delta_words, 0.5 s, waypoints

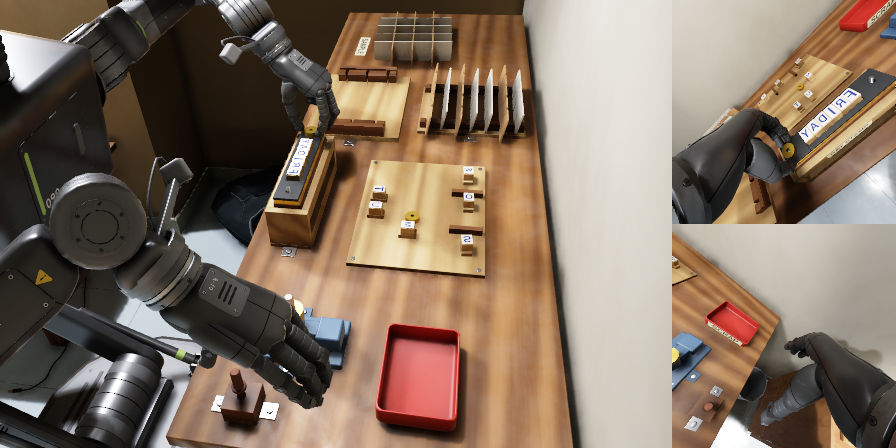R -101 487 348, 0 100 0, 98 0 -19, 96, tips 15 -12 123, 21 106 124, 4 106 125, -13 107 122, -28 104 102. L -80 564 920, -1 100 0, -94 0 35, 24, tips 15 -27 124, 24 -67 126, 6 -66 125, -10 -41 61, -21 -40 55. Base. Camera 1480, -4 66 75, 100 6 0

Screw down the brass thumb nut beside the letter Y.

R right 1 L right 1 ccw 62 close 1t500500500i500501500m499500501r500500504l501502504 B500500500
